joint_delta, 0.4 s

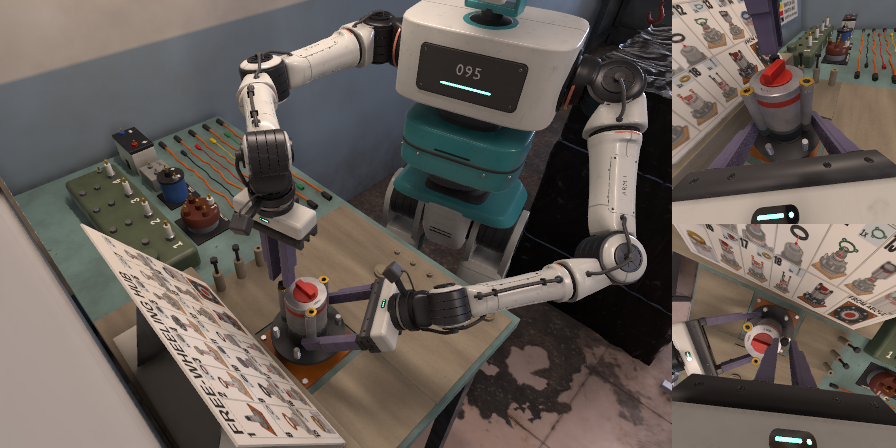R joints 88 20 -81 65 84 -97 -136, 577 -139 1000, 0 0 -100, 0 -100 0, 20. L joints 48 22 -63 76 93 -39 130, 559 -75 890, 24 -83 -50, -96 -27 0, 95. Torso joints 408. Base. Camera 964 210 1602, -62 -38 -68, -53 85 1

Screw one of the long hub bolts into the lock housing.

R496501485501504516266500 L500500500500499501500491 B500500500
